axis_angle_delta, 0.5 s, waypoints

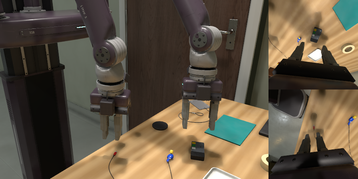R 424 -30 77, -2 -1 -100, 79 61 -2, 24. L 576 147 100, 9 -11 -99, 77 64 0, 60. Camera 875 -372 433, -67 64 -38, 69 73 0

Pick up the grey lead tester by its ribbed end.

right position: 0.0 0.3 -4.6; rotation: 0.01 -0.09 -1.00 7.4
left position: 1.6 -1.5 -6.0; rotation: -0.20 -0.23 -0.95 7.4
